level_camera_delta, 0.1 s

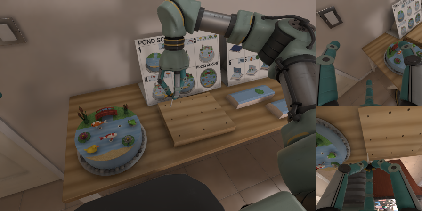R 53 362 407, 4 97 -24, 93 -12 -33, 15, tips 0 -13 147, 13 8 146, -15 9 148. L -418 242 241, 19 46 86, 96 -28 -6, 142, tips 0 82 147, 71 -41 147, -71 -41 147. Base. Head -19 46. Camera 551, 0 72 69, 100 0 0

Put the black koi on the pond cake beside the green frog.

R475497492500477500486t500503499i495501498m509494495 L500500500 B500500500
